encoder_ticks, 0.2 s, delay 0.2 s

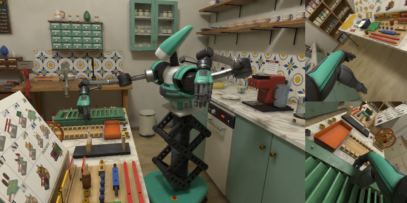R joints 85 12 -67 41 98 -74 -55, 640 -30 913, -6 2 -100, 21 98 0, 28, tips 14 24 124, 24 68 126, 6 68 125, -10 43 56, -22 42 51. L joints 77 143 -50 125 93 -75 47, 235 567 1130, 1 0 -100, -57 -82 -1, 96, tips 15 12 123, 21 -106 124, 4 -106 125, -13 -107 122, -28 -104 102. Torso joints 232. Base. Camera 779 1340 1366, -38 -89 -25, -92 39 2
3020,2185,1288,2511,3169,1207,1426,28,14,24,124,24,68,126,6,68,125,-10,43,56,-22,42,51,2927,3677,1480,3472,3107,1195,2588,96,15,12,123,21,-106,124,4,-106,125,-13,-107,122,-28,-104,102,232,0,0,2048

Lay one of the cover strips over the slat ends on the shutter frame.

3025,2185,1290,2511,3169,1202,1430,33,14,22,124,23,71,126,6,71,125,-11,43,56,-21,42,51,2927,3677,1480,3472,3107,1195,2588,96,15,12,123,21,-106,124,4,-106,125,-13,-107,122,-28,-104,102,232,0,0,2048
